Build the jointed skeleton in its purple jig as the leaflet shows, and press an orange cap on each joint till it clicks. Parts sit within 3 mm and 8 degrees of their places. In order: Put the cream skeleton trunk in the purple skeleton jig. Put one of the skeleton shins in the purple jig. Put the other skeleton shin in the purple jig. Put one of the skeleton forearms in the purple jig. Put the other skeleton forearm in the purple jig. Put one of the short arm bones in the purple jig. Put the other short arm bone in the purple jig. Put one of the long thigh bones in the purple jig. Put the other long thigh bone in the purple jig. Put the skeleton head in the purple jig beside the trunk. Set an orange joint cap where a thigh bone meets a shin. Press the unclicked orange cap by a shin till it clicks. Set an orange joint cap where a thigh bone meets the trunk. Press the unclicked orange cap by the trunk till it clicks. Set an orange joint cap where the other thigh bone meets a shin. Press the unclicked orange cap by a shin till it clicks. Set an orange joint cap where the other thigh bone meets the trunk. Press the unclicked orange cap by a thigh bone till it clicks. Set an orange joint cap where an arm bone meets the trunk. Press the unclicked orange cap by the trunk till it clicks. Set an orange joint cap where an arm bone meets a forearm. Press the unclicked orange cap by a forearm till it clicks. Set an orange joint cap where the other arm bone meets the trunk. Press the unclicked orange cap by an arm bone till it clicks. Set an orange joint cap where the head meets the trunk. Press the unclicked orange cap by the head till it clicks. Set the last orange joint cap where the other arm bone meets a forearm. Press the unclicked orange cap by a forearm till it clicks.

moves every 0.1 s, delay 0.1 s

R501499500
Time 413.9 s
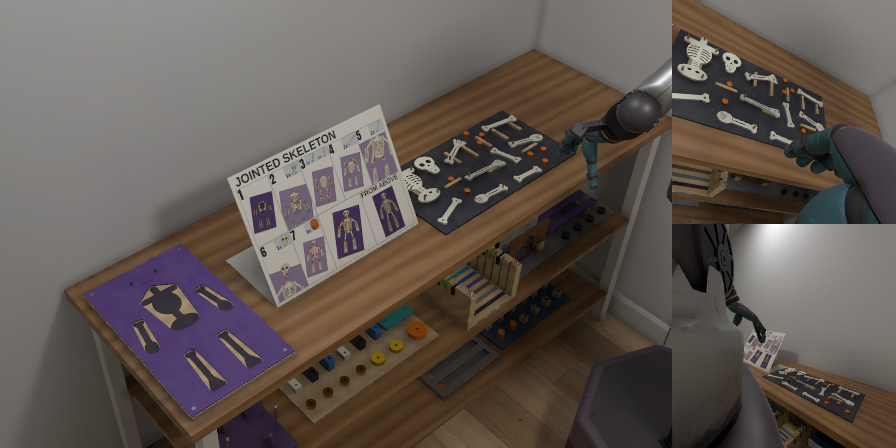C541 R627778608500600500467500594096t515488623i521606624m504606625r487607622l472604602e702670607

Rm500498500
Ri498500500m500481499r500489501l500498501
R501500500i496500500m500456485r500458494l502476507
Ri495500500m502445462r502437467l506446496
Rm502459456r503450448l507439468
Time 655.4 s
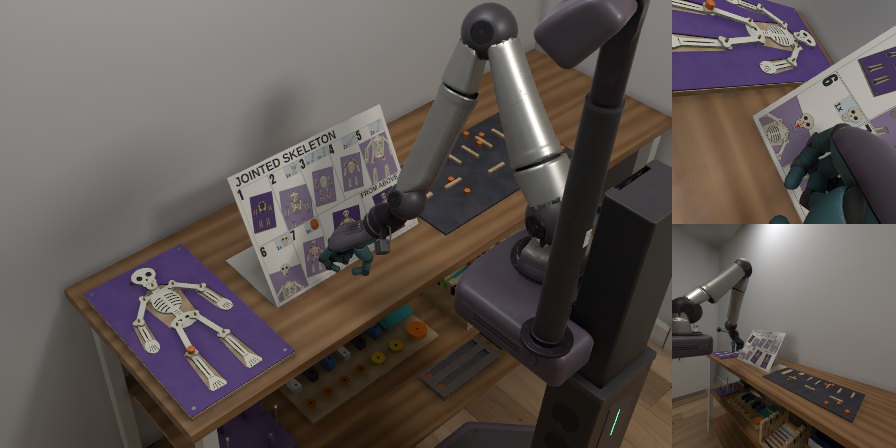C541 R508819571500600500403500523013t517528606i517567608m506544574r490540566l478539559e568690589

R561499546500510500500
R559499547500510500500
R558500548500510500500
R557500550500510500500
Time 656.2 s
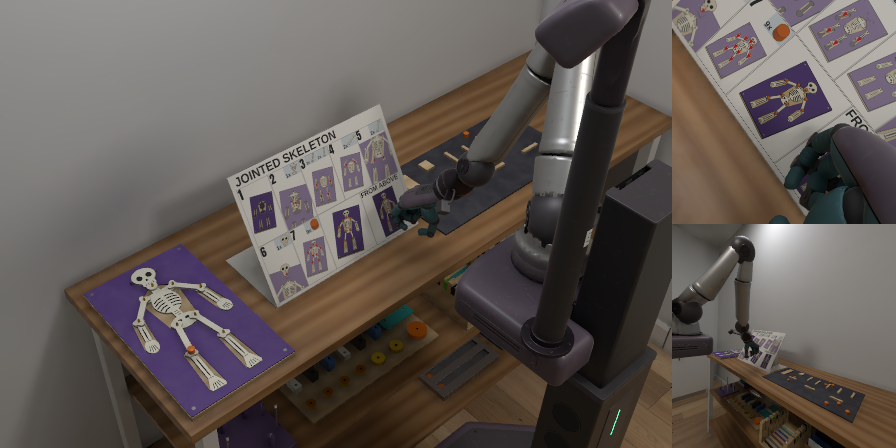C541 R545819603499600500410499544013t517528606i517567608m506544574r490540566l478539559e609689597

R550502558500510500500e554512492
R548503559500510500500e548514493
R546503560500510500500e542516494
R544504561500510500500e535517497
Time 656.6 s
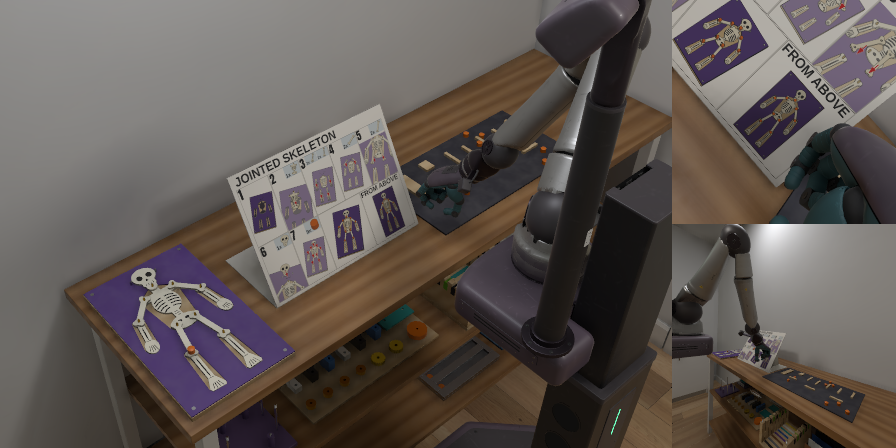C541 R561820622499600500416500554013t517528606i517567608m506544574r490540566l478539559e628693595

R541505562501511500500e529519500
R540506564501511499500
R537507565500510499500
R535507566500510499500
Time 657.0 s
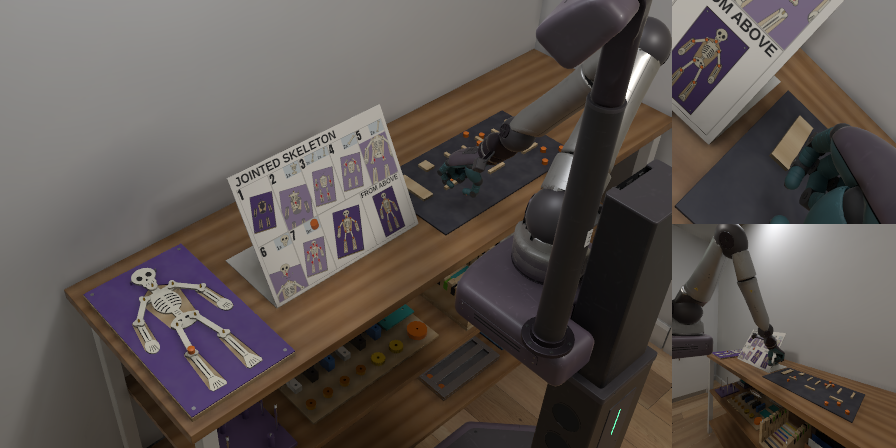C541 R574822642500600500423500563013t517528606i517567608m506544574r490540566l478539559e639699595

R532507567500510500500
R530507567501510500500e502523517
R528508568501510500500e497524520
R526509569501510500500e493525523
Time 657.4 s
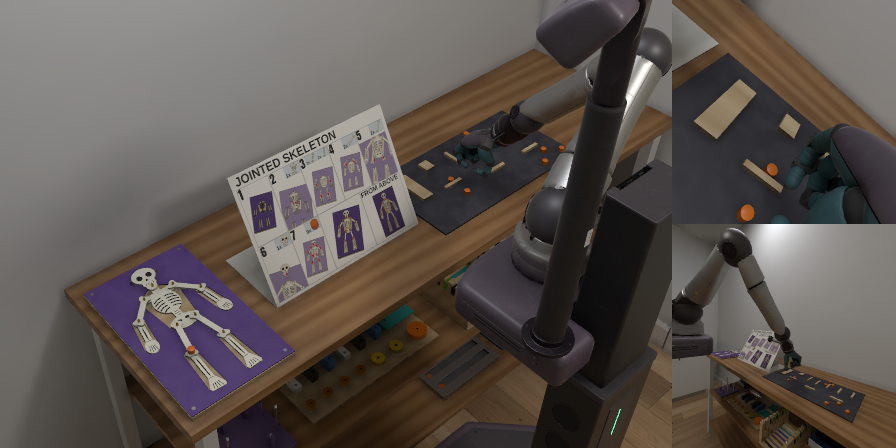C541 R584824664500600500430500572013t517528606i517567608m506544574r490540566l478539559e643707599

R525509569501510500500e491529525
R524509569501510499500e490531525
R524509568501510499500e488534525
R522508563501508499500
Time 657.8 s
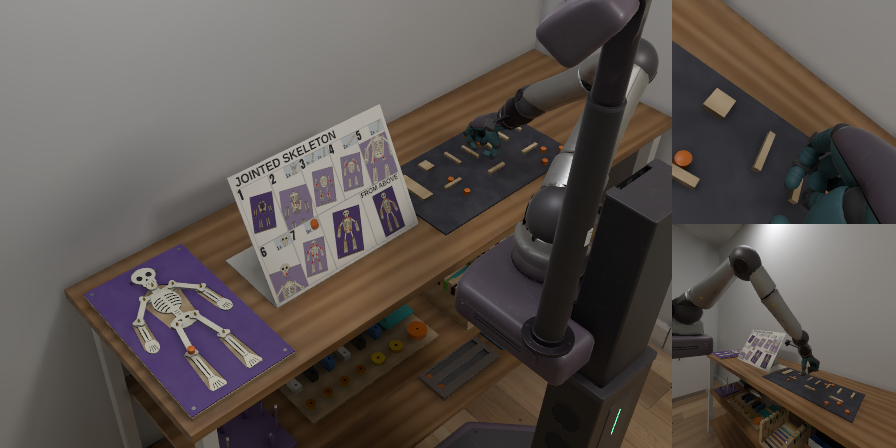C541 R592827687500600500438500579013t517528606i517567608m506544574r490540566l478539559e640716607

R520507556501506500500
R516505546
R512504535501502500500
R508502523
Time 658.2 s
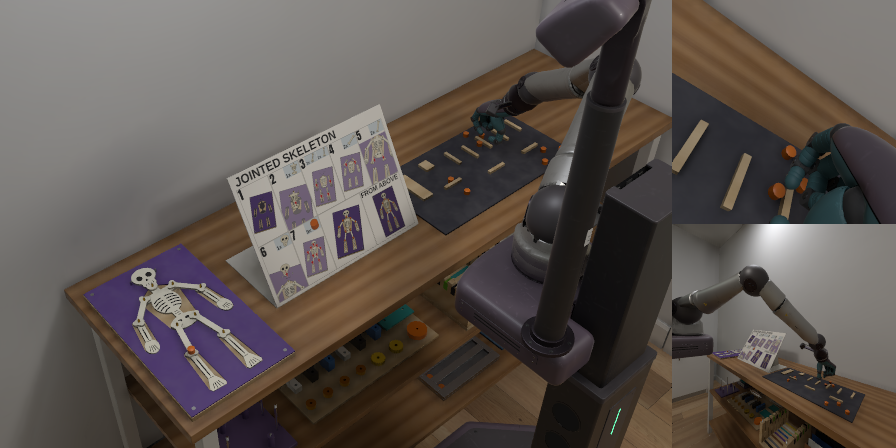C541 R598830705500600500443500582013t517528606i517567608m506544574r490540566l478539559e637727614

R504501512
hold
hold
hold
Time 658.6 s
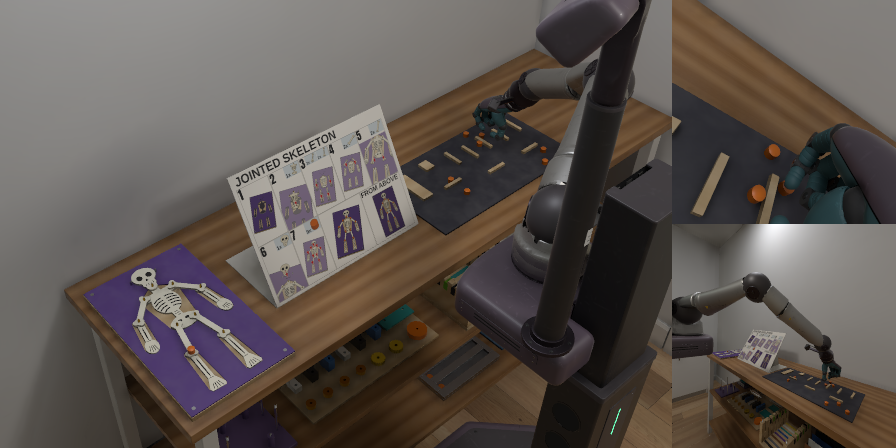C541 R600831710500600500444500583013t517528606i517567608m506544574r490540566l478539559e635732616

hold
hold
hold
R499499498
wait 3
R496501500
R493505501
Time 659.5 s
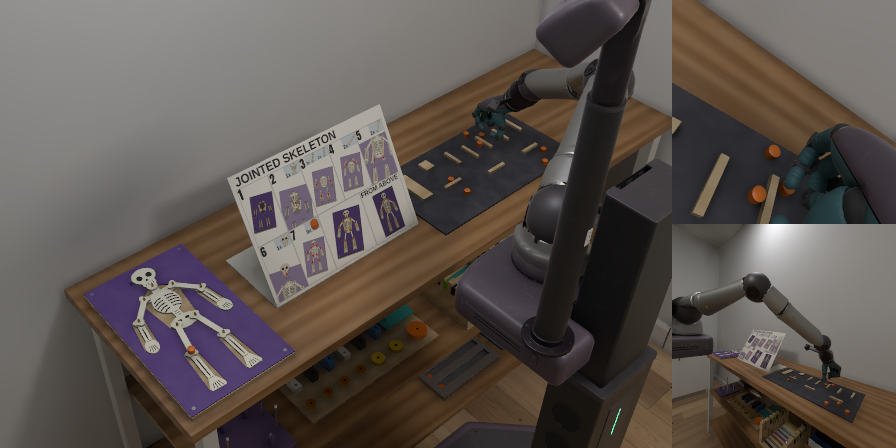C541 R600831710500600500444500583013t517528606i517567608m506544574r490540566l478539559e635732616

R489511502499500500500
R488516503
R491518502
R494517501
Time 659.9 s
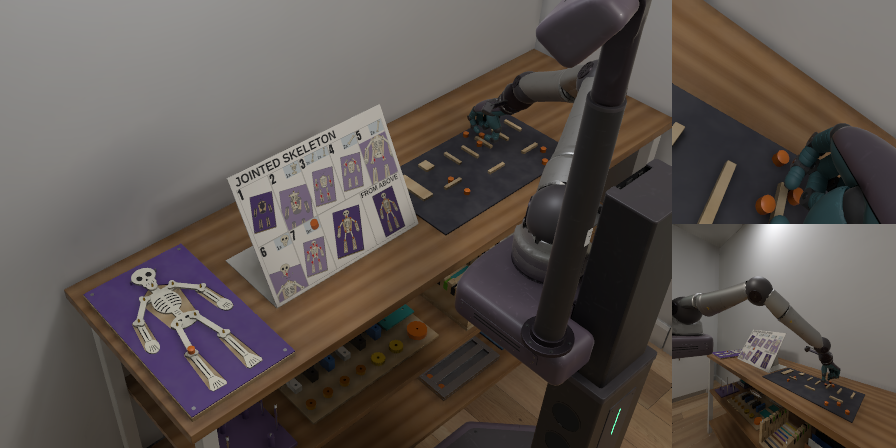C541 R597835711500600499444500583013t517528606i517567608m506544574r490540566l478539559e633735618

R498513500
R499510499
hold
hold
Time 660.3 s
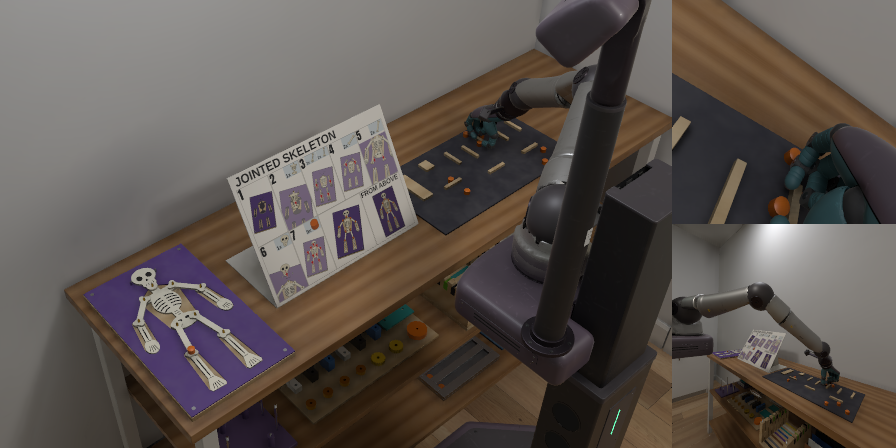C541 R596839711500600499444500583013t517528606i517567608m506544574r490540566l478539559e632739619

hold
hold
Rt500504500i500495500
hold
Rt500504500i501494500
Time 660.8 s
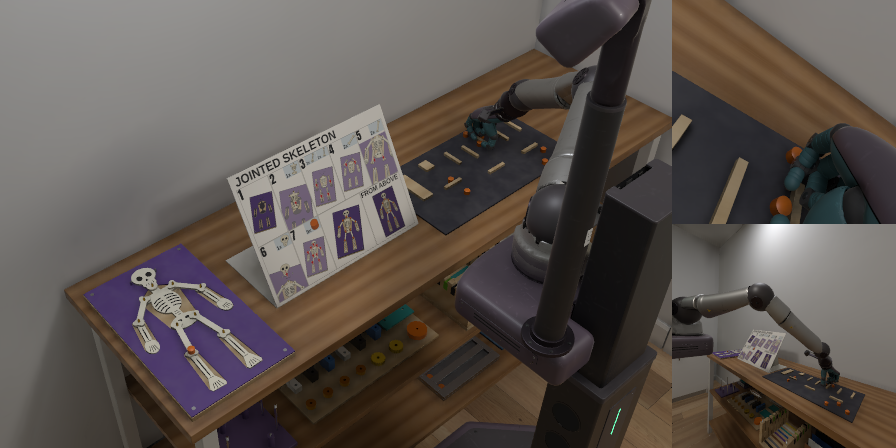C541 R596839711500600500444500583010t517529606i517564608m506544574r490540566l478539559e632739619

Ri501494500
Rt500502500i501494500
Rt500502500i500494500
Rt500499499i500498498
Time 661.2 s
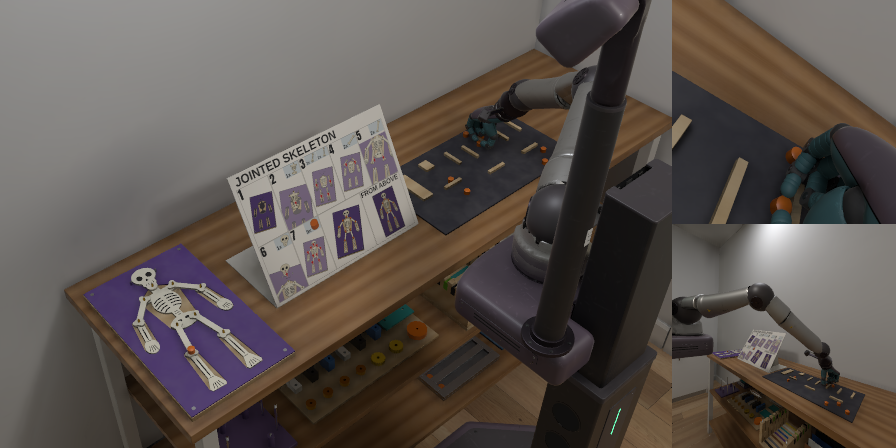C541 R596839711500600500444500583004t517532607i518558609m506544574r490540566l478539559e632739619

Rt501502498i501497497m500500497r500500498l501500498
R500499498r500500497
R500492498t501504499i501496499m500500497l501500497
R500483498m500500497r500500497
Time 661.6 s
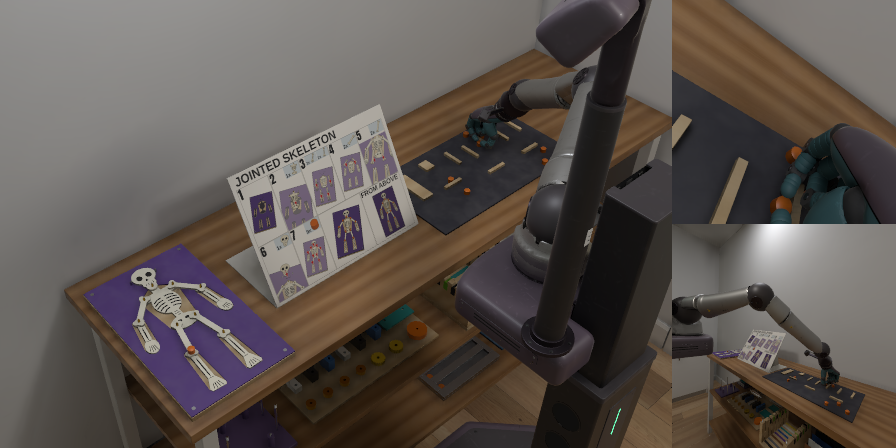C541 R596839711500600499444500583003t518533606i519558608m506544572r490540564l479539558e632739619

R499470496t499504498i500495498m500500497r500500497l500500498
R497461490500499500500m500500497r500500497l500500498
R491457476500497500500
R485459461500494500500t500503498m500500497r500500497l501501498
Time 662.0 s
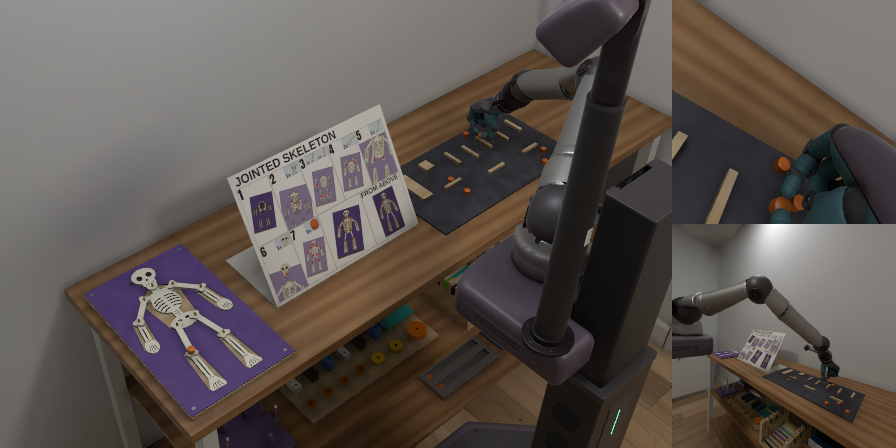C541 R595830710500600500444500583003t518533607i518558608m506544568r490540561l479539555e632733617

R480470446500491500500t500501498i501497498r500501498l500501499
R477481436500489500500m500500499r500502499
R474491430500488500500m500500501
R473496428500487500500t499502499i500496499
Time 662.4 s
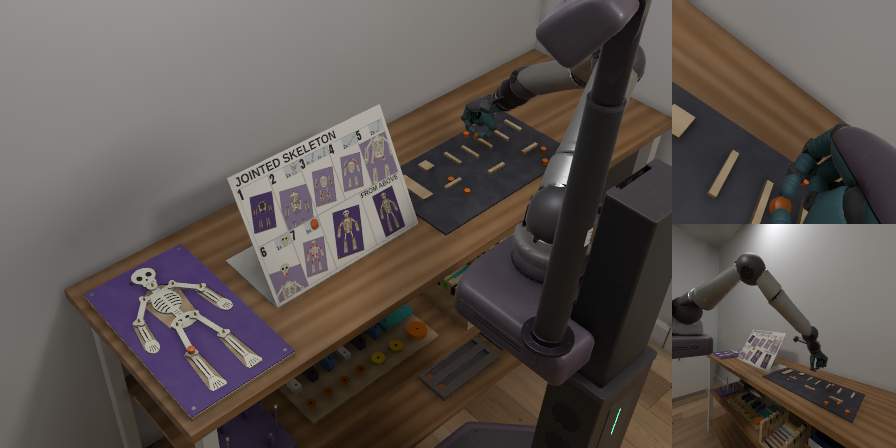C541 R589821693500600500436500577003t518533606i519558608m506544566r490541559l479540553e636718610

R472498428500487500500t499503498i500496498
R473499428499487500500m500500499
R471499429499487500500t500504498i501495498m500501498r499501499l500501499
R469499429499487500500t500503498i501494497r499501498
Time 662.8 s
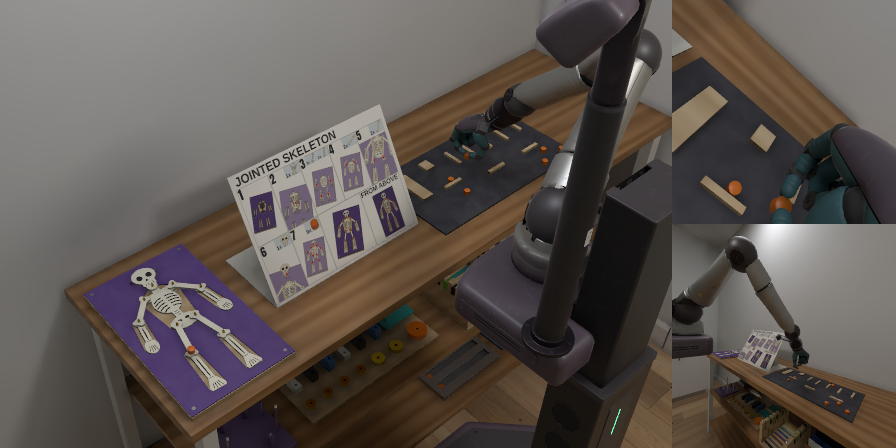C541 R580821670501600500426500567003t518533606i518558608m506544566r490542559l478540554e639709603

R466499430500487500500m500501498l500501498
R464499432500487500500
R462499433500487500500t500502498i501496498l501500500
R460499435499487501500t499501498m500499502r500500501l501499501
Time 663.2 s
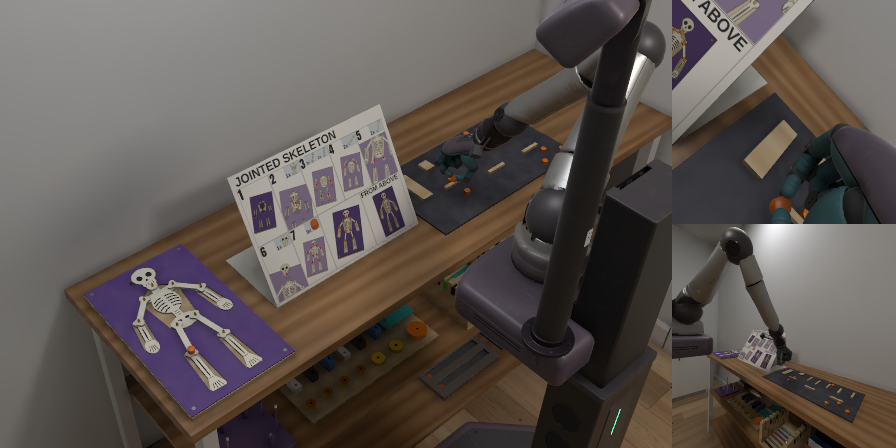C541 R569821648501600500417501556004t518533607i518558608m506545564r489542557l478541552e638703599

R457499436499487501500m500499503r500499502l501499502
R455500438499487500500r500499502
R453500439500487500500m500500502l500500502
R452500440500487500500
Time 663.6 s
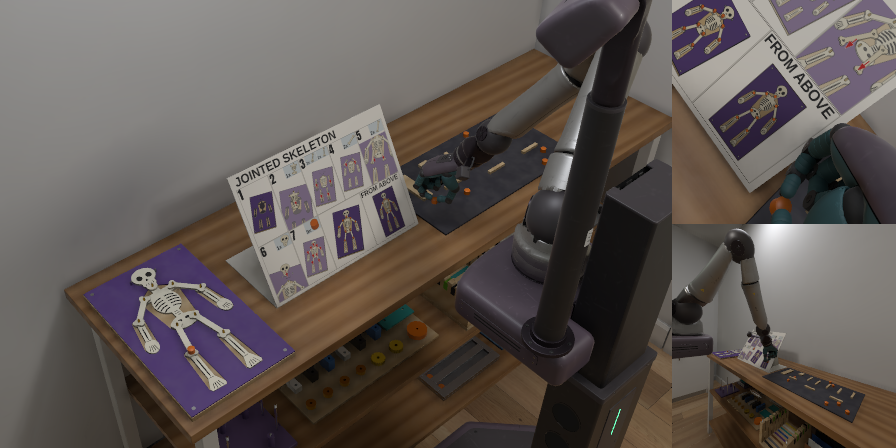C541 R555821628501600500410501543004t517533606i519558608m506544567r490541559l479540554e631699599

R451500442500487500500
R450499444500487500500
R448499445500487500500
R446499446500487500500
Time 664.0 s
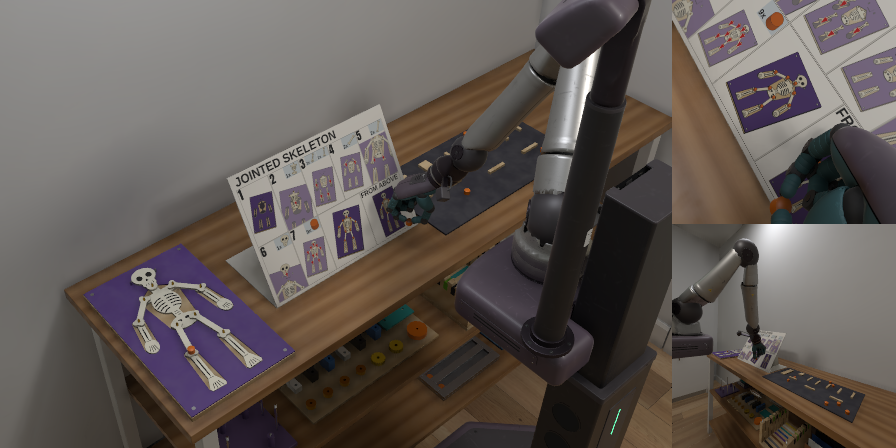C541 R539821610501600500404501529004t517533606i519558608m506544568r490541560l478541555e614694602

R445500447500487500500
R445500447500487501500
R445500448500488501500
R445499448500488500500
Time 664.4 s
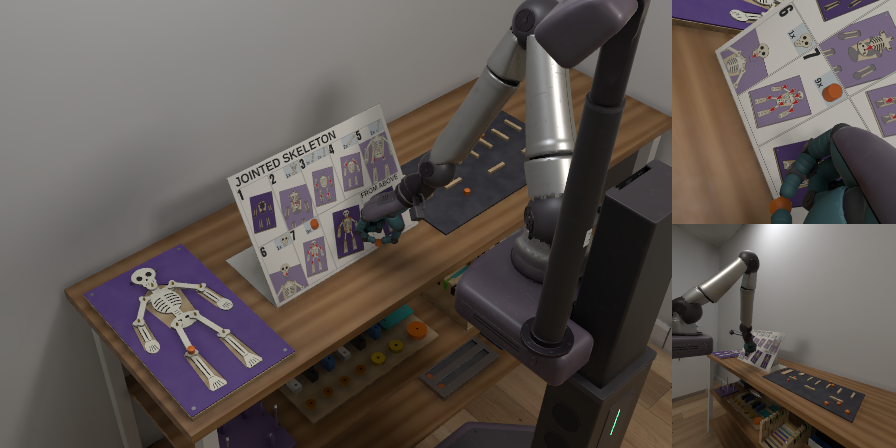C541 R521821593501600500401501515004t517533606i519558608m506544568r490541560l478541555e592692601

R445499448500487500500
R445499448500487500500e443502477
R445499448500487500500
R445499448500487500500
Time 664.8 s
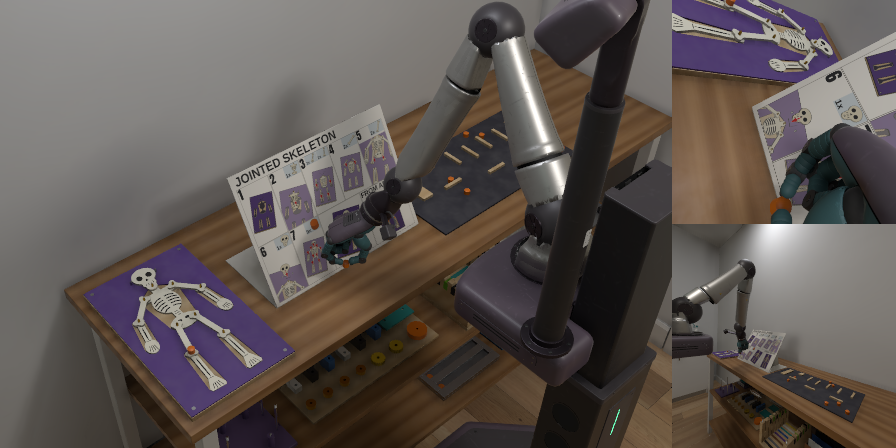C541 R503821576501600500400501501004t517533606i519558608m506544568r490541560l478541555e572692594

R444499449500487501500
R443499450500487501500
R441500453500487501500
R439499455500487500500
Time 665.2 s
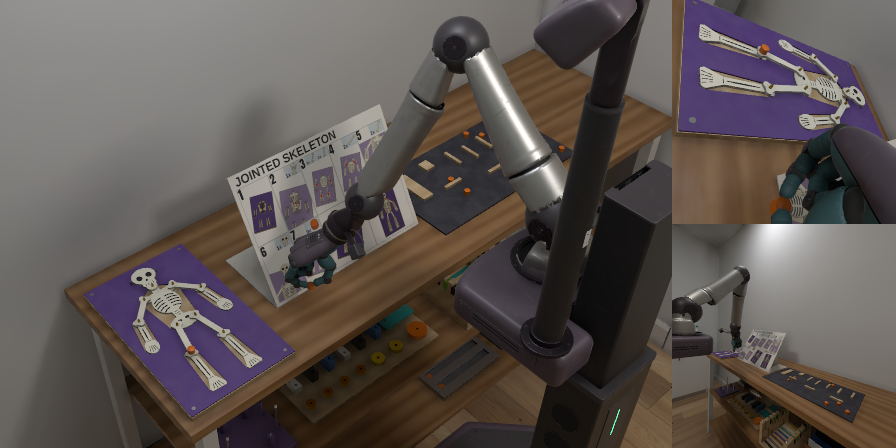C541 R485821560501600500401501487004t517533606i519558608m506544568r490541560l478541555e556694584

R438499459500488500500
R436499463500488500500
R433499469500487501500
R431499476500487501500
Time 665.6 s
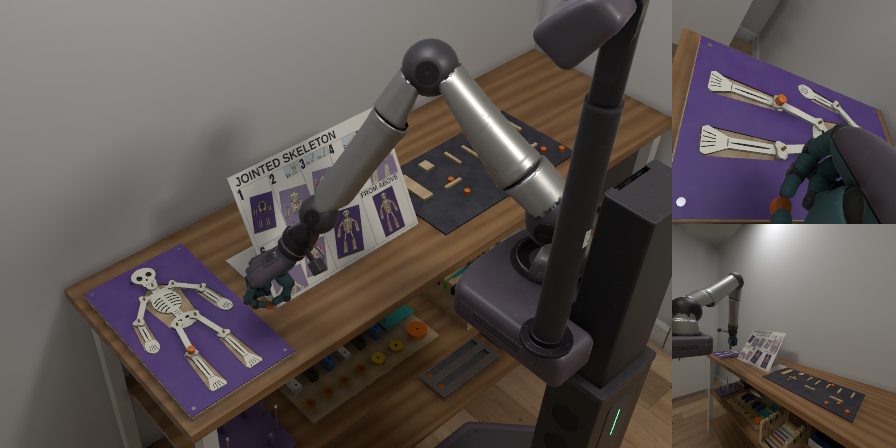C541 R464821547501600500404501473004t517533606i519558608m506544568r490541560l478541555e542698573

R429499488500487501500t500502499r500500501
R428499498500487501500l501500500
R429500509500489501500t500503499m500500499r500500499l501500499e468550496
R431503515500490501500t500503498i500495497m500500498r500501498l501500498e469557496
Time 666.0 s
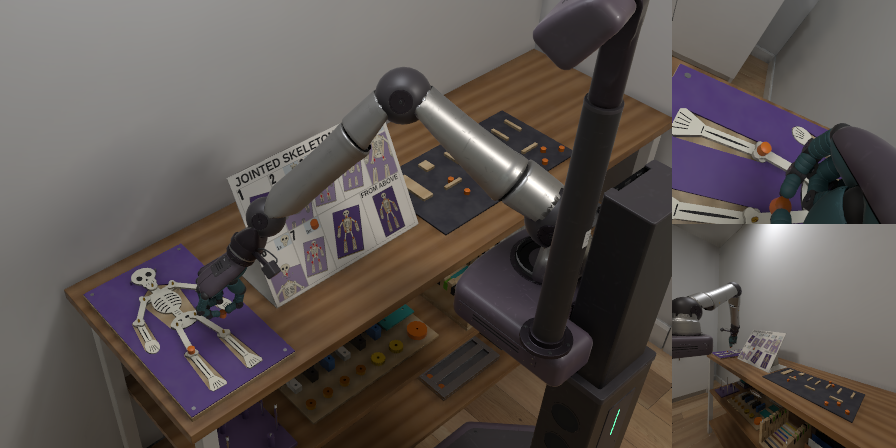C541 R441821543501600501409501459003t518533607i519558608m506544568r490541560l478541555e530709568

R440508517500493501500i501495497m500500497e471559494
R451514515500495501500r500501498l500501498e476558493
R468518511
R482519506
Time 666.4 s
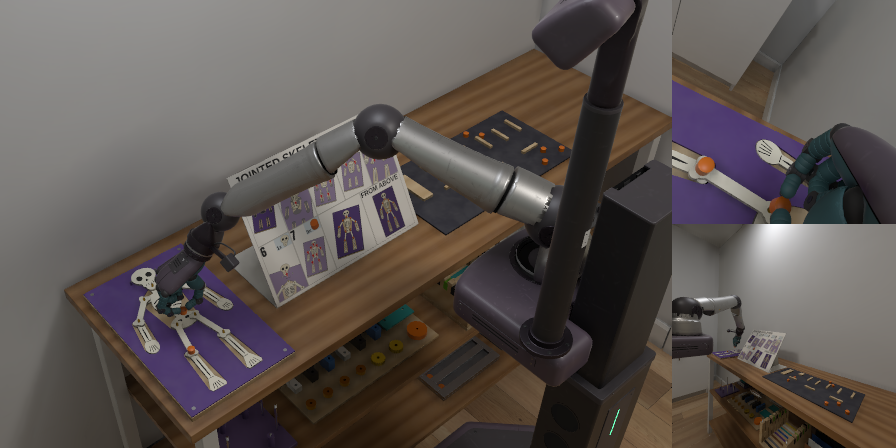C541 R421825548501600500412501452003t518533607i519558608m506544565r490542558l478541552e521727566

R493513503
hold
R500501501
hold
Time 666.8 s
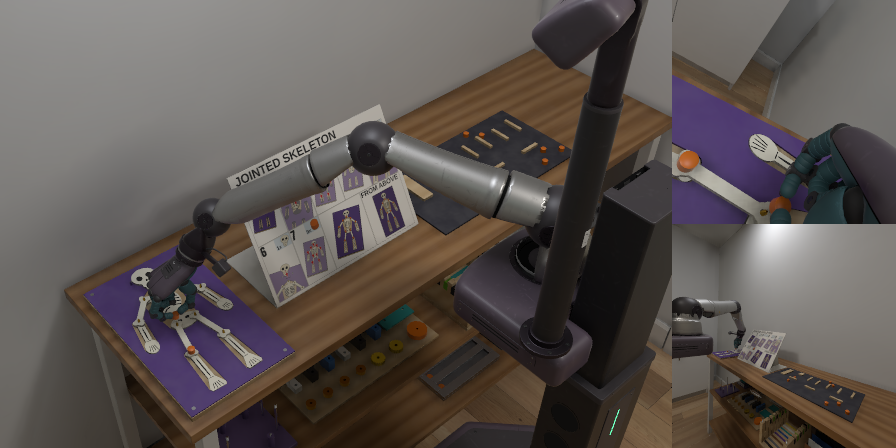C541 R418829549501600500413501451003t518533607i519558608m506544565r490542557l478542552e518736565

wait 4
R503499500
R503499501
hold
hold
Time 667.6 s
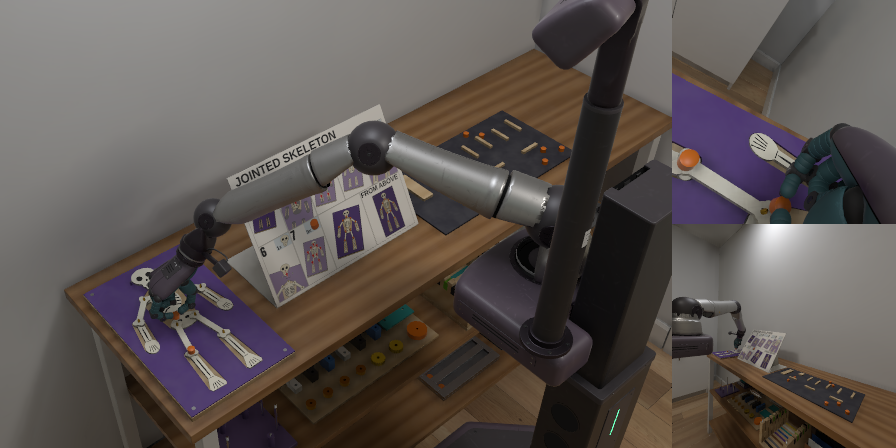C541 R418829549500600501413501452003t518533607i519558608m506544565r490542557l478542552e518736566

hold
R501499499500500499500
R501500499500500498500
R501502499501500496500
R501503498502500494500
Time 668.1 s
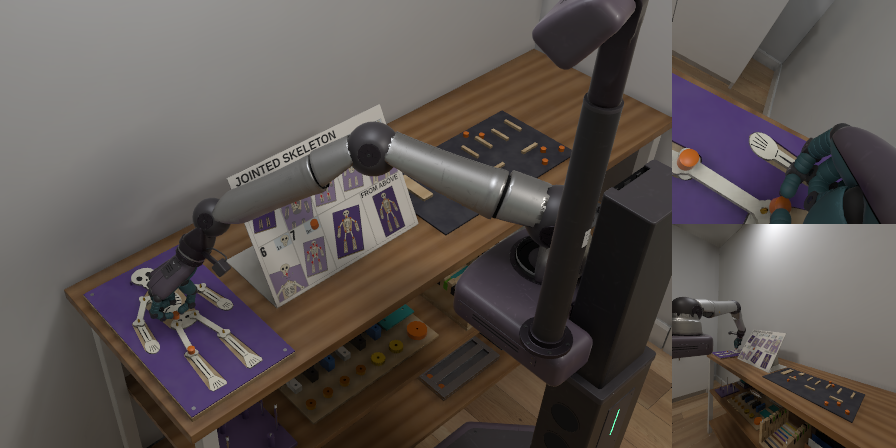C541 R418829549502600501413502452003t518533607i519558608m506544565r490542557l478542552e518736565

R501504498502500492500
R500504498502500492500
R501506499
R501508499501500497500
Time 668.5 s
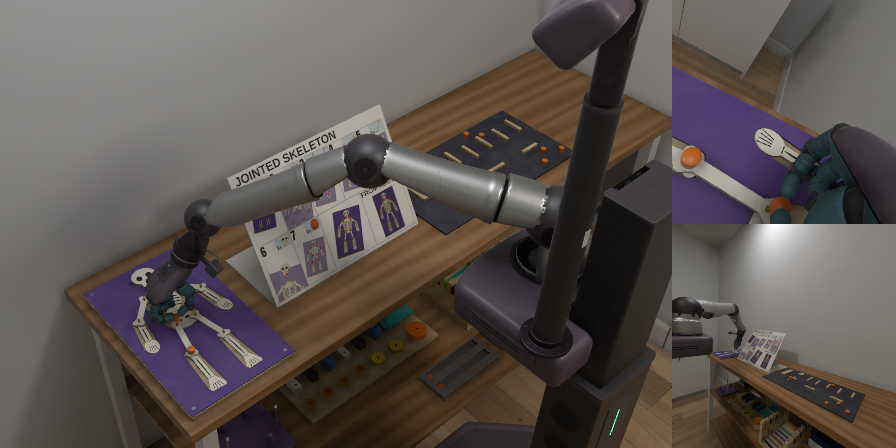C541 R418831549510599503413510452003t518533607i519558608m506544565r490542557l478542552e516740561

R502508500
R502506500
R502503500
hold
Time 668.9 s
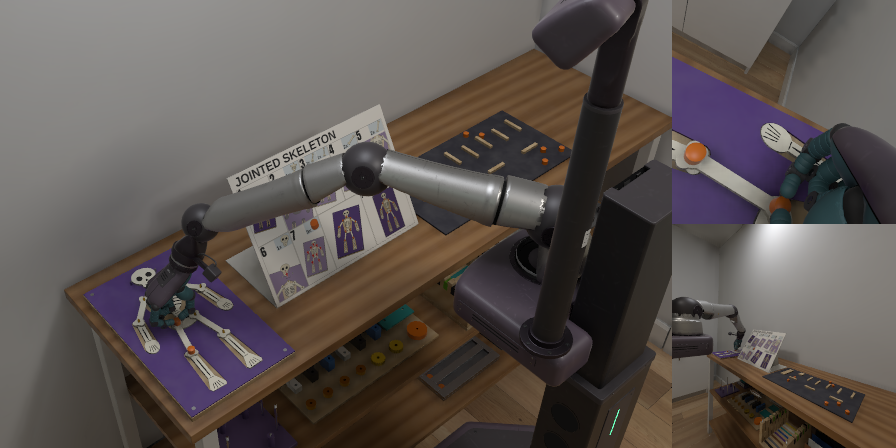C541 R418834549512599503413512452003t518533607i519558608m506544565r490542557l478542552e515743560

hold
hold
R501499500
Rt500502499i500498499
Rt499500500i500499500
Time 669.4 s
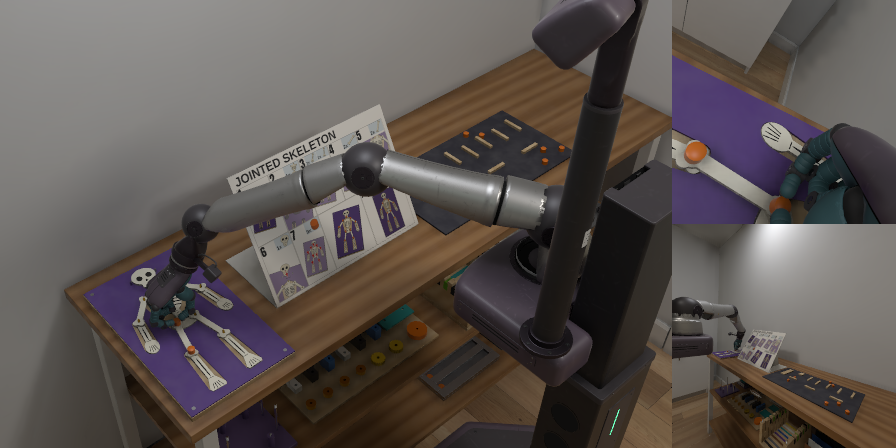C541 R418834549512599503413512452003t518533607i519558608m506544565r490542557l478542552e515743560

Rt500498500i500502500
Rt500495501i500505500
Rt500495500
Rt500498500i499505500m500499504r500500502l500499501
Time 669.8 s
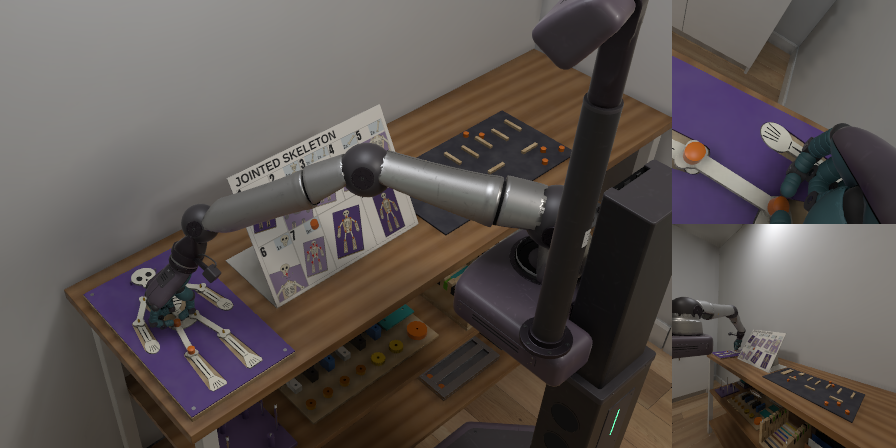C541 R418834549512599503413512452006t517531607i519560608m506544565r490543557l478542552e515744560

Rt500501499m500500506l501498505
Rm500500506r500498506
Rm500500505r500498505l500499502
Rm500500504r500500503l500500502
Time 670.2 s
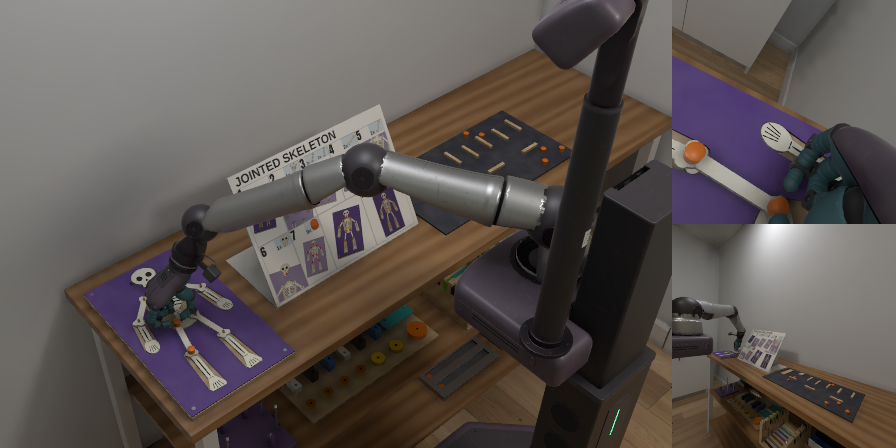C541 R418834549512599503413512452010t518529607i518564608m506544570r490542560l479540556e515744560

R502498500r500500502
Rr500500502l501499502
R502497500l500500502
R501496500r500500502l500500502
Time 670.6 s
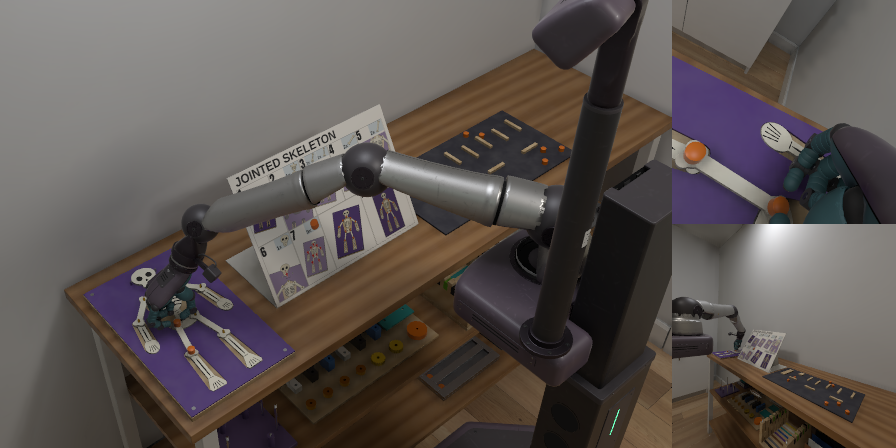C541 R418834549512599503413512452010t518529606i518565608m506544574r490541564l479539558e515743560

R501495500499500502500
R502494500499500504500
R503494500498500507500
R503495501498500508500
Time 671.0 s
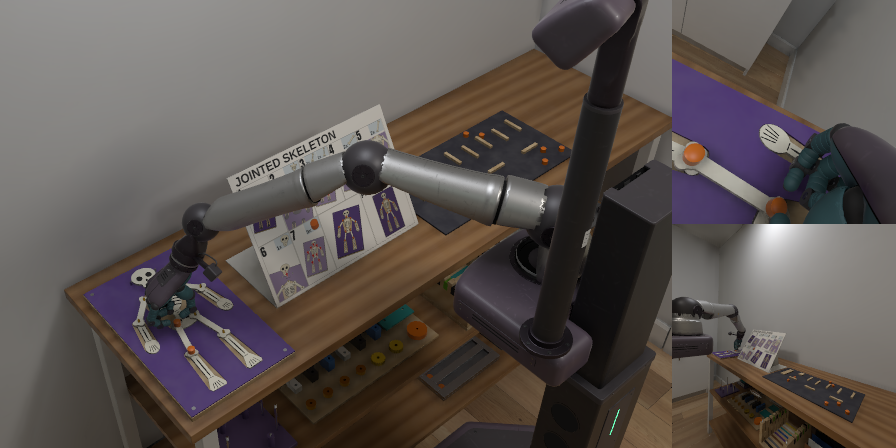C541 R418833549510599503413510452010t518529606i518565608m506544574r490541566l478539560e516742561

R502496501498500508500r500499500
R501497500498500506500
R501498501499500504500
hold
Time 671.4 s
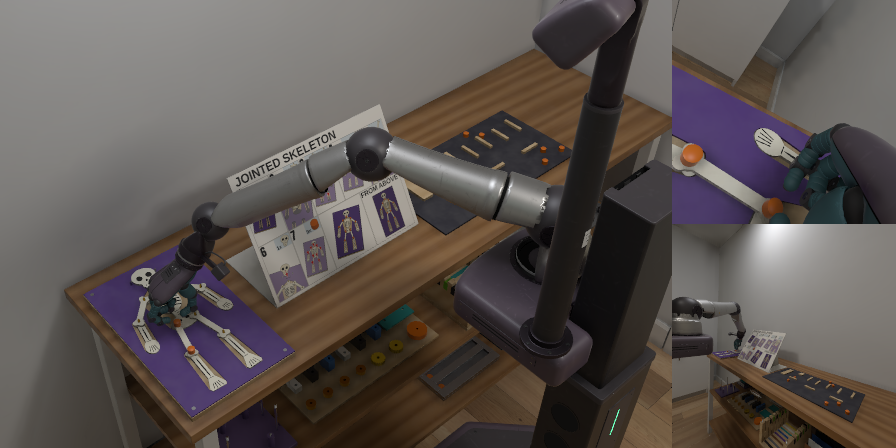C541 R418832549502600501413502452010t518529606i518565608m506544574r490540566l478539560e518738565

hold
hold
hold
Rt500505500i501494500
R502499500
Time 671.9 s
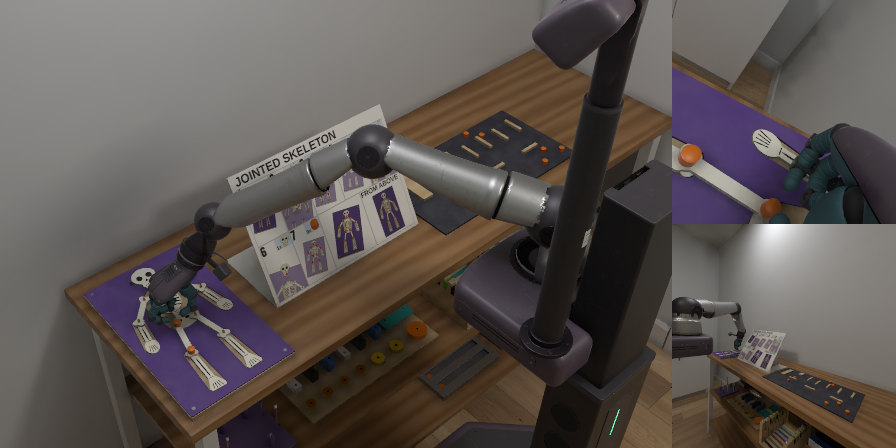C541 R418832549500600500413500451010t518530606i518565608m506544574r490540566l478539560e518738566

Ri500494500
R502500500500500501500i500494500
Rt500501500i500494500
Rt500502500i501494499
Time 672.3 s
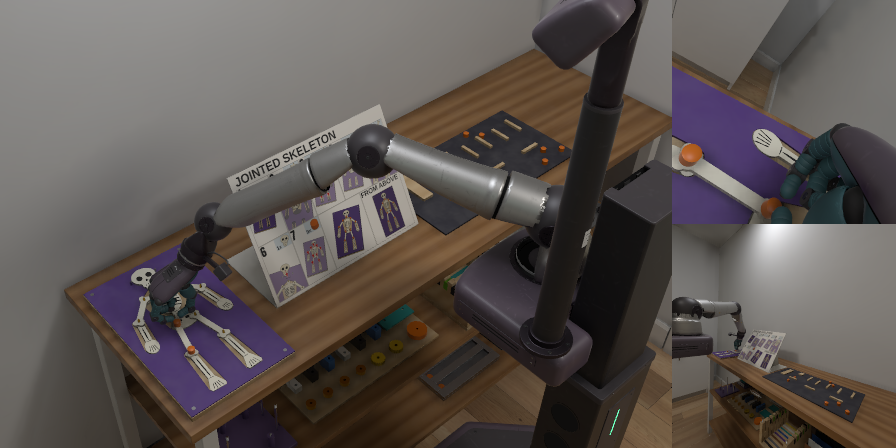C541 R418832549500600500413500451000t518535607i518556609m507544574r490540566l478539560e518738566

R501500500t500503500i501495499
Rt500503500
R501501499t500503500i500499500
R502501499t500504500
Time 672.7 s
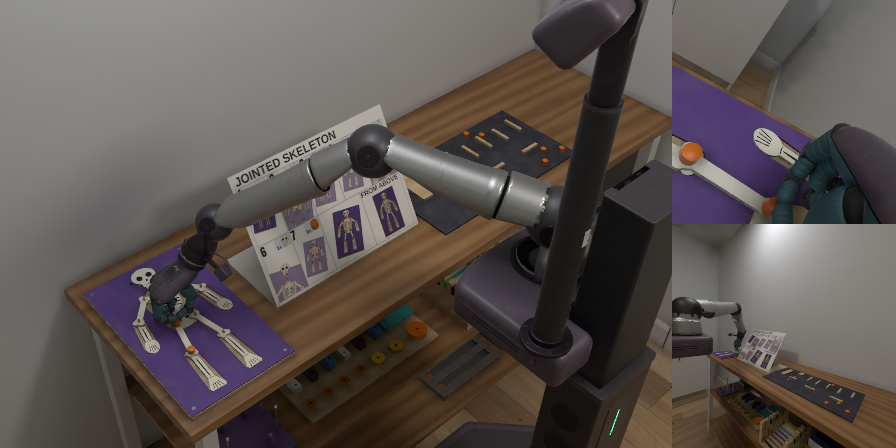C541 R418833549500600500413500451000t518537607i519551608m507544574r490540566l478539560e518738566

R502504499t500505500
R502506500t500500499i500499499
R502509500t500502498i500497498m500500499r500501498l501500499
R502512500t501505496i501494496m500500497r500500497l501500498
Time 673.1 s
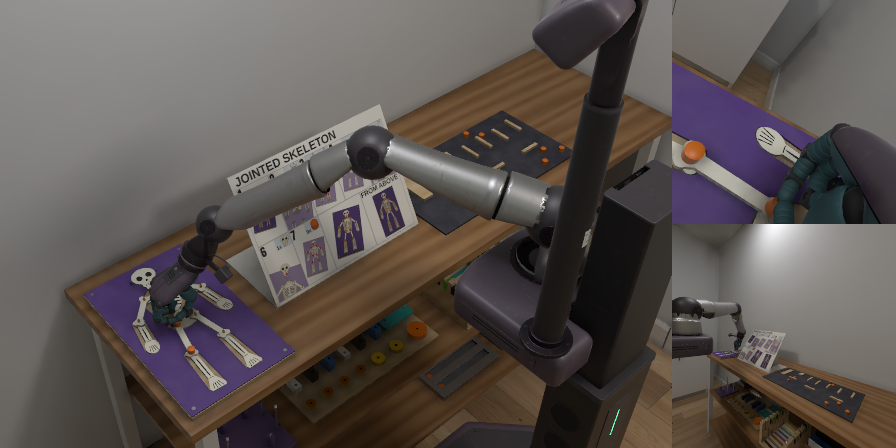C541 R418834549499600500413499451000t517539607i519552608m507544574r490540566l478539560e518739566

R503515500t502514492i503487492r500500497l501500497
R504518500t503520488i504482488m500500497r500500497
R505519500t503520488i504482488m500500497r500500497l500500497
R505520499m500500497r500500497
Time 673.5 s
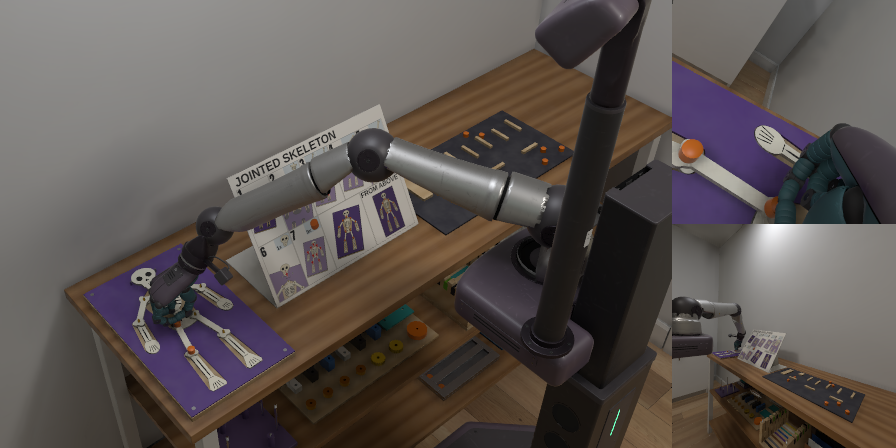C541 R417835549498600500412498452000t517540605i520551606m507544570r490540562l479539557e518740566

R505517499m500500497r500500497l501501498
R505513499m500500497r500500497l501501498
R505507499m500500497l500501498
R504501499m500500497r500501498l500500498
